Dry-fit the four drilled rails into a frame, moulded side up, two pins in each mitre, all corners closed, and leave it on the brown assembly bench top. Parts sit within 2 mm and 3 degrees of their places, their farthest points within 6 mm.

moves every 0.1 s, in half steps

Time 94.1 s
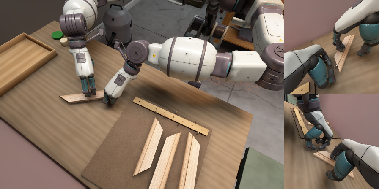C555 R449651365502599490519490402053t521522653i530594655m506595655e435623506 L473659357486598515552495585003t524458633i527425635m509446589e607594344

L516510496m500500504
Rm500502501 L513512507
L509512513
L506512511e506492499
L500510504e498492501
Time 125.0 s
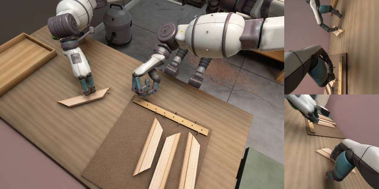C555 R445652368504600496534495406052t521521653i530594654m506594654e435623503 L508644349514570430594512531000t524452633i528434635m509445581e620562347

L490474494504498503500t501494498i500505497
Ri501509502 L475476496516488507500t502493497i501506496m500500499
L459492495529476516500i501507496m500499498e479514500
L443506497539466522500e470530496
L435514497547460527500t501492496e467544493
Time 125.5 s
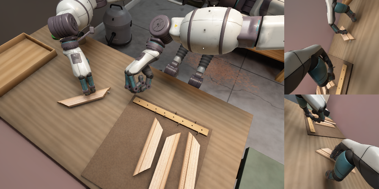C555 R445652369504600496534495406052t521522653i530594654m506594654e435623503 L500639350515585450584515552000t524451633i528434635m509444579e618564347

L432520496552458528500t502490496i502509495e468552492
Ri501508502 L434520495552458528500t502489495i502511494e471552493
L436520496550458529500t502487493i502512492
L436520496549456530500t503486492i503514491
Ri500509502 L439526497548458529500t503485491i502515490
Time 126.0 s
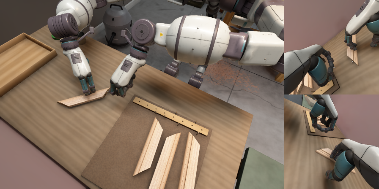C555 R445652368504600496534495406052t521522653i530594655m506594654e435623503 L483643353499600498554502584000t523450633i531435635m509444579e610579345

L440532499546462525500e484558495
L446550502534472520500t505488493i501512492e481550499
L455564504521482514500t506490495i502510494m500501501
Ri501509502 L466572505t505493496i501507496m500501502
L474564503t504495497i500504497m500501503
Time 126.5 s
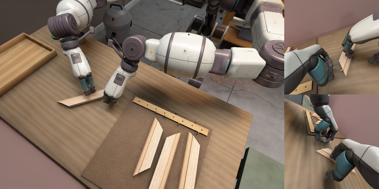C555 R445652369504600496535495406052t521522653i530594655m506594654e435623503 L473654355485597519538488592000t523451633i529435635m509445580e604593345

L482546501t503497498i499502498m500500504
L487530498i500502499
L494516497m500500503
L495512496t503497499
hold
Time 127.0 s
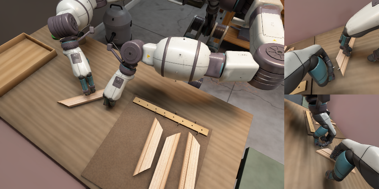C555 R445652369504600496534495406052t521522653i530594655m506594654e435623503 L471660356485597518538489592000t525451633i528434635m509445585e602596345

L494508494502500499500i501503498
Lt501496498i501504498m500500499
Ri501510501 Lt501495497m500500498
Li501505497m500500497
hold
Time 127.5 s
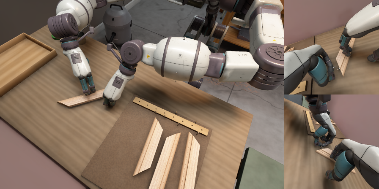C555 R445652369504600496534495406052t521522653i530594655m506594654e435623503 L471660356485597519538488592000t525451633i528434635m509445583e602596345

Lt501494497i501506497m500500498
Lt501493497i501507496m500499498
hold
Ri501509502 L494510494m500499498
L494512494
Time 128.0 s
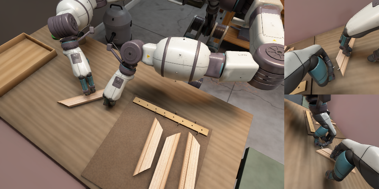C555 R445652369504600496534495406052t521522653i530595655m506594654e435623503 L471660356485597519538489592000t525451633i528434635m509444580e602596345

hold
Lt502491496i502508495m500500499
Lt502490495i502510494
hold
Lt502489494i502511493
Lt502488494m500501501
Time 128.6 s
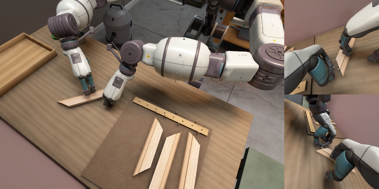C555 R445652369504600496534495406052t521522653i530594655m506594654e435623503 L471660356485597519538489592000t525451633i528434635m509444579e602596345

Li503512493
Lt502487493
Li503513492m500500501
Ri501509501
Lt502486492i503514491
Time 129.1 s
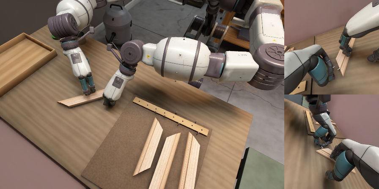C555 R445652369504600496534495406052t521522653i530594655m506594654e435623503 L471660356485597519538489592000t525451633i528434635m509445580e602596345

L487506498e489492504
Ri501508502 L479500500t502485491m500500499
L481500499t502486492
L488502495t502490495i502510494m500499498
Lt501494497i501507496
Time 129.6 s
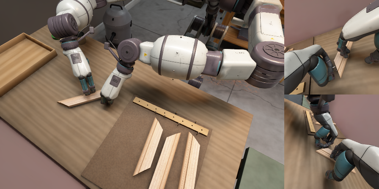C555 R445652369504600496534495406052t521522653i530595654m506594654e435623503 L468659357485597519538488592000t524451633i528434635m509444579e600595346

hold
hold
hold
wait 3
L493508495
L491508496
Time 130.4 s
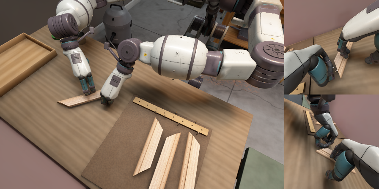C555 R445652368504600496534495406052t521522653i530594654m506594654e435623503 L468659357485597519538488592000t524451633i528434636m509444578e600595346

Ri501508503 L491508496
L491506496
hold
L493506495
Ri501509501 L493510495
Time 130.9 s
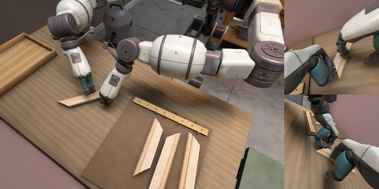C555 R445652369504600496534495406052t521522653i530594656m506594654e435623503 L467659357485597519538488592000t524451633i528434636m509444578e599595346

L494512497
L494510497
L494506497
Ri501509501
Lt502492496i502509495
Ri501510500 L493508495t502490495i502510494
Lt503489494i503511492
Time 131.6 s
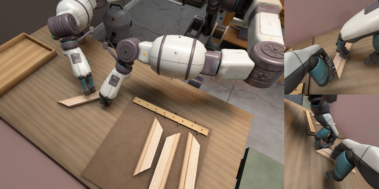C555 R445652368504600496534495406052t521522653i530594654m506594654e435623503 L467659357485597519538488592000t524451633i528434636m509444578e599595346

Lt503487493i503513491
Ri501509502 Lt503485492i503514490
Li502515490
L494506497t503486493i503513491
Lt503485492i503515490
Ri501509503
Lt504485492
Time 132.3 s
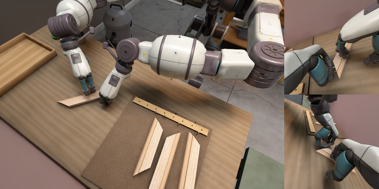C555 R445652368504600496534495406052t521522653i530594654m506594654e435623503 L467659357485597519538488592000t524451633i528434636m509444578e599595346

Ri501509503 L492508493
L491508491
hold
hold
hold
L491508496
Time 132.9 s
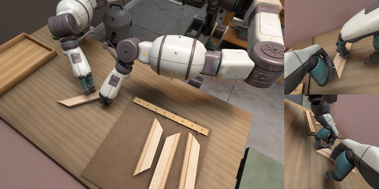C555 R445652369504600496534495406052t521522653i530594655m506594654e435623503 L467659357485597519538488592000t524451633i528434636m509444578e599595346

L492508498
hold
hold
Ri501510501
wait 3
L489506497
L488508500
L487508501
hold
L487508501
Ri502510501
hold
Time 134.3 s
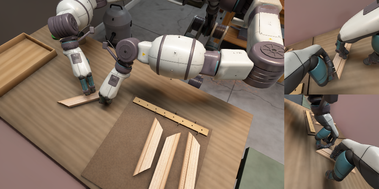C555 R445652368504600496534495406052t521522653i530594654m506594654e435623503 L467659357485597519538488592000t524451633i528434636m509444578e598596347

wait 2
Ri501510502
hold
Ri501510503
Rm500501500
Lt503489494i502512492
L494506497t501496498i500504498
L499508494t500501500i501500500
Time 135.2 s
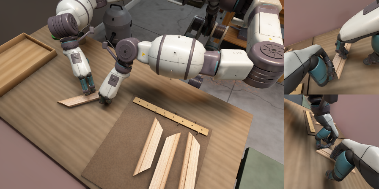C555 R445652369504600496534495406053t521522653i530594655m506595654e435623503 L466659358485597519538488592000t524451633i528434636m509444578e598596347

L501508493i500499500
Lt500502500i500499500
Li500499500
Ri501509501 L496508493t500503500i500497500
L501508490t501506500i500492499m500501504
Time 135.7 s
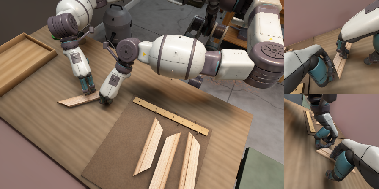C555 R445652369504600496534495406053t521522653i530595655m506595654e435623503 L467659357485597519538488592000t524453633i528431636m509444578e599596346

L509508488t500506500i499492499m500502509e513492495
L515508485t500504500i499495500m500502509
Ri501509502 L517508486m499501509
L515510499m499500506
L512510509
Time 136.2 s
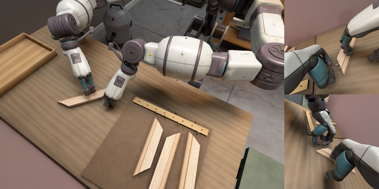C555 R445652368504600496534495406052t521522653i530594655m506595654e435623503 L472659357484597519538488592003t524459633i527424636m508446591e603595345

Ri500509501 L507510512m500499502
L502510512
L494510506m500500501
L489508501
L487508498
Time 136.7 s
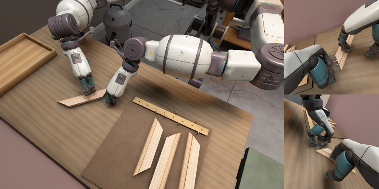C555 R445652369504600496535495406053t521522653i530594654m506595654e435623503 L473660360485597519538488592003t524459633i527424636m508446593e603595345

L487508498
Ri501508502 L487508498
L489506497
hold
L491508496
Li499500500
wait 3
Ri502509502
hold
hold
Ri502509503
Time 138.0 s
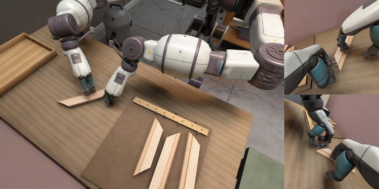C555 R445652368504600496534495406052t521522653i530594654m506594654e435623503 L472659361484597519538488592003t524459633i526425635m508446593e602596345

L490508499e496492502
L488508500
L486508499
Ri501510501 L486510499
L484510500
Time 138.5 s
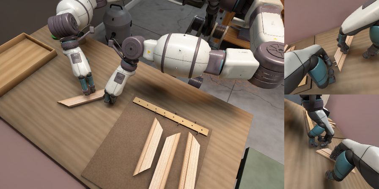C555 R445652368504600496534495406052t521522653i530594656m506595654e435623503 L471659361484597519538489592003t524459633i527425635m508446593e602595345

hold
Ri501510501
L488510500
Ri501510501
hold
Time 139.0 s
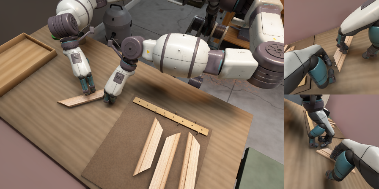C555 R445652369504600496534495406052t521522653i530594655m506595654e435623503 L471659361484597518538489592003t524459633i526425635m508446593e601595345

hold
Ri501510501
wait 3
L488510502
hold
hold
L485510501
Ri502510502
L485510501
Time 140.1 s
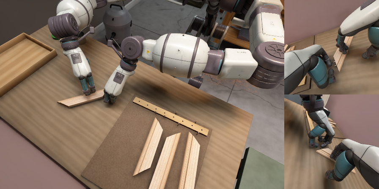C555 R445652368504600496534495406052t521522653i530594654m506595654e435623503 L471659361484597518537489592003t524459633i526425635m508446593e601595346

hold
hold
hold
Li500501500
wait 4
L491510500
L498510496
L503508494
L506504490
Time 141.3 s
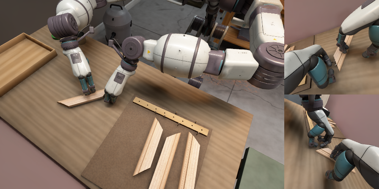C555 R445652369504600496534495406053t521522653i531596654m506595654e435623503 L472659361485597519538489592003t524459633i527425635m508446593e602595345

Ri501509502 L504498486
Ri501508502 L497494486i500499500
L491496484
Ri501509502 L489500483
L491504484
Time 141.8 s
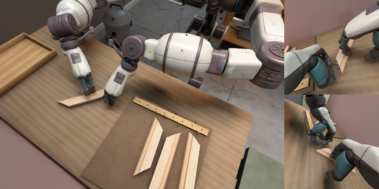C555 R445652369504600496534495406053t521522653i530595655m506595654e435623503 L472657359485597519538488592003t524459633i527424635m508446593e603594345

Ri500509502
hold
Ri500509502
hold
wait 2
Ri501509501 L490508494495506496500t500499500i500501500
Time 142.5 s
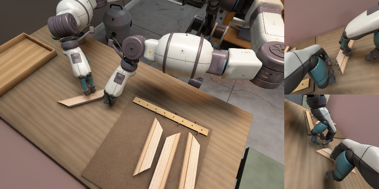C555 R445652369504600496535495406052t521522653i530594655m506595654e435623503 L472657358485597518539489591003t524459633i527424635m508446593e603594345

L484508493489514492500t501496498i501504498m500500498e482484508
L477506492485520490500t500499500i500501500m501500500e474476512
L476506493483522489500t501496499i501503499m500500498
L477506492482524487500t500501501i500499501m500500501
L479510491483522489500
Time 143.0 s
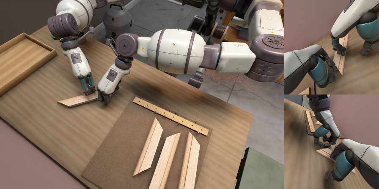C555 R445652369504600496535495406053t521522653i530594655m506595654e435623503 L468657357497600505555497583000t524456633i527427635m509446592e597589347

L482514492487516493500i499499501
L489522492493510495500
L492522493
L493518495
hold
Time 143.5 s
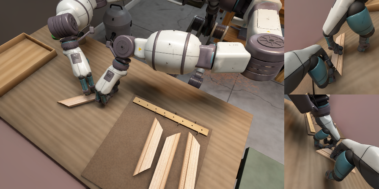C555 R445652369504600496535495406052t521522653i530594655m506595654e435623503 L467659357500600500560500580001t524457633i527426636m509446593e594590349

hold
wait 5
L496510493
L496514493
Ri501508501
hold
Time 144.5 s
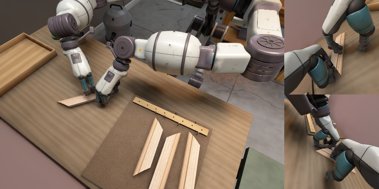C555 R445652369504600496535495406053t521522653i530594655m506595654e435623503 L467660356500600500560500580001t524457633i527426635m509446593e594590349

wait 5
L495510496
hold
hold
hold
Lt500496500i500503500
Ri502508502 Lt500495500i501505500
Lt500495500
Lt500496500i501505500
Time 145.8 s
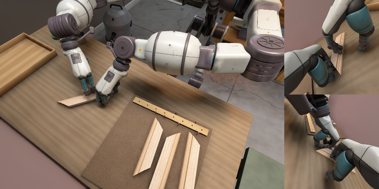C555 R445652368504600496534495406053t521522653i530595654m506595654e435623503 L467660357500600500560500580000t524453633i528430635m509446593e594590348

Lt500497500i500504500
Lt500501500i499500500
Ri501508503 Lt500499498i500501499m500500499
L495512496t500498498i500502499m500501496
Lt500499499i500501499
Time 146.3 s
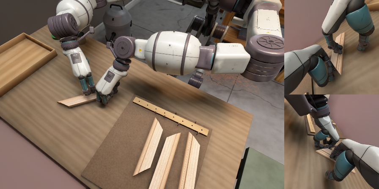C555 R445652368504600496534495406052t521522653i530594655m506595654e435623503 L467660357500600500560500580000t524451632i528432635m509446590e594590348

Li500501500m500500496
Ri500508501 Lm500500497
Lt500499500i500502500m500500497
Li500502499m500500497
Lt501498499m500500497
Li501503499m500500497
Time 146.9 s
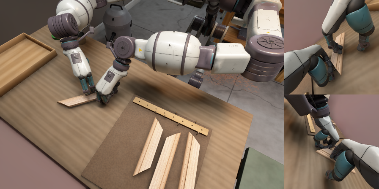C555 R445652369504600496534495406052t521522653i530594655m506595654e435623503 L467660357500600500560500580000t524451632i528432635m509446585e594590348

Lm500499497
Ri501509501
L494508494502498499500m500499501
L494506494505496502500m500500503
L495506496508492502500m500500504
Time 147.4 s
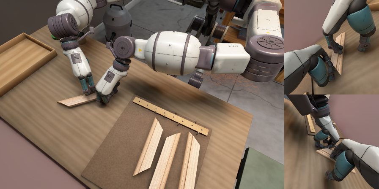C555 R445652369504600496535495406052t521522653i530594655m506595654e435623503 L467660357500600501559500581000t525451632i528433635m509445583e595591348

L497504495509488504500m500500503
L497504495509486504500
L496504493510486506500t500497499i500503498
L496504493512486505500i500504498m500500499
L496504493512486505500t500496499i500505498m500500498
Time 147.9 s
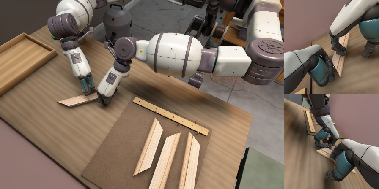C555 R445652369504600496535495406053t521522653i530594654m506595654e435623503 L467660357494599510549494587000t524451633i528433635m509445586e596593348

L497504495512486505500t501495498i501505497m500500497
L497504495512486505500t501494498i501506497
L497504495509486504500t501494497i501507496m500500497e504502498
L496504493508488502500t501493497
L494504494505492502500t501493496i502508495m500499498
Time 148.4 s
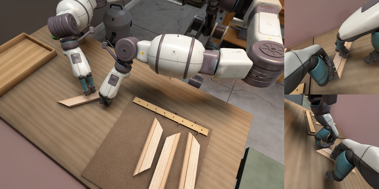C555 R445652369504600496535495406053t521522653i530594654m506595654e435623503 L467659357487598517538488592000t524450633i528433635m509445582e597595347

Lt501492496i502509495
Ri501508502
L494506494t501491495i501510494m500500501
Li502510494m500501501
Lt502490494
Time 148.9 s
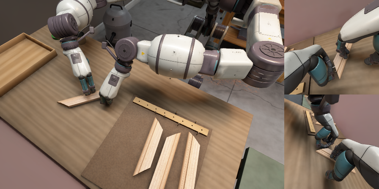C555 R445652369504600496534495406052t521522653i530594655m506595654e435623503 L467659357487597518537488592000t524450633i528434636m509445582e597595347

Lt502489494i502511493m500500501
hold
Lt502488493i502512492
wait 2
L493508495t503486493i503513492m500500499
L491508496
L489508497t503485492i503514491
L487508498
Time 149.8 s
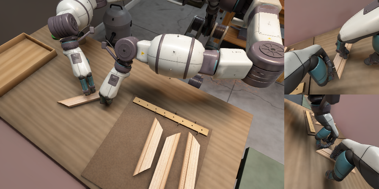C555 R445652368504600496534495406052t521522653i530594655m506595654e435623503 L467659357487597518536488592000t523450633i528434636m509445582e597595347

L487508498t503485491i503515490m500500499
L486508499
L484508500t504484490i503516489m500500499
L484508500
Lt506483490i503517488m500500499
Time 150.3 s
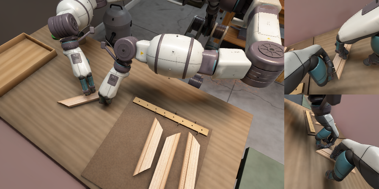C555 R445652368504600496534495406052t521522653i530593655m506595654e435623503 L467659357487597518536488592000t522450633i528434636m509445581e596596347

Ri502510501
Lt507482489i504518487m500500499
hold
hold
Ri501509502
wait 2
Rm501500500 L487508501
hold
Ri501509503 L485508501
hold
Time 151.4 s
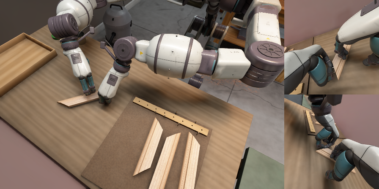C555 R445652368504600496534495406052t521522653i530594654m506594654e435623503 L466659358486597518536488592000t521450633i528434636m509445580e596596347

hold
Rm499500500
L487508501
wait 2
Ri502510501 L492508498
L495508496t506486492i503514491m500499499
